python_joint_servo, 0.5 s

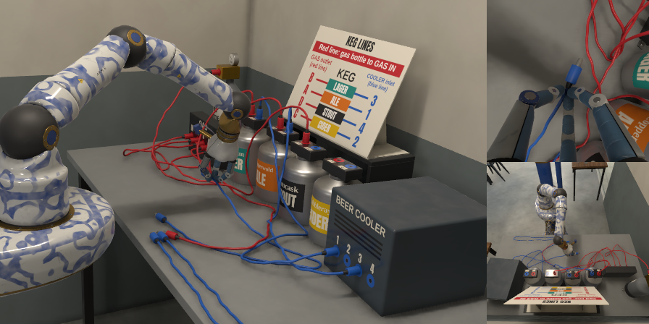R joints -42 63 -41 76 71 64 -24, 592 282 849, -2 41 -91, 100 6 1, 4, tips 0 -14 147, 5 5 148, -7 5 146. Torso joints 544. Base. Camera -122 -1206 1478, 45 83 -33, 89 -46 6
arm.servo_j([-0.726, 1.099, -0.710, 1.324, 1.234, 1.116, -0.421])
arm.gripper.move(0.004)
arm.move_thumb(0.000, -0.014, 0.147)
arm.move_index(0.005, 0.005, 0.148)
arm.move_middle(-0.007, 0.005, 0.146)
torso.move(0.544)
base.move(0.000, 0.000, 0.000)

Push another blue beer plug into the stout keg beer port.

arm.servo_j([-0.708, 1.088, -0.707, 1.294, 1.188, 1.177, -0.464])
arm.gripper.move(0.000)
arm.move_thumb(0.000, -0.008, 0.145)
arm.move_index(-0.001, -0.001, 0.144)
arm.move_middle(-0.003, 0.001, 0.144)
